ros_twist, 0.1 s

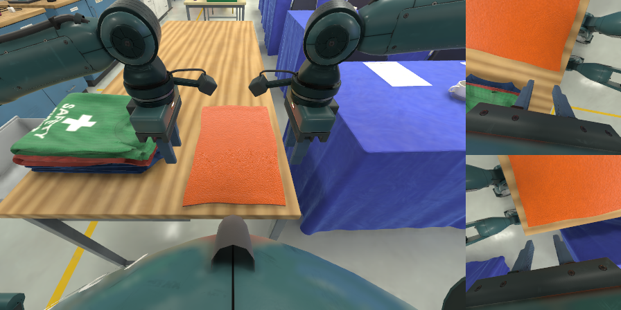R 375 -126 942, -1 -2 -100, 100 1 -1, 39. L 375 124 944, 1 0 -100, -100 0 -1, 38. Base. Head 0 48. Camera 108 0 1223, 67 0 -74, 0 -100 0

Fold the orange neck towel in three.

right_twist: {linear: {x: -0.070, y: 0.038, z: -0.083}, angular: {x: 0.01, y: -0.14, z: -0.01}}
right_gripper: {position: 0.039}
left_twist: {linear: {x: -0.063, y: -0.044, z: -0.083}, angular: {x: -0.01, y: -0.06, z: 0.01}}
left_gripper: {position: 0.038}
cmd_vel: {linear: {x: 0.000, y: 0.000}, angular: {z: 0.00}}
head: {pan: 0.00, tilt: 0.00}
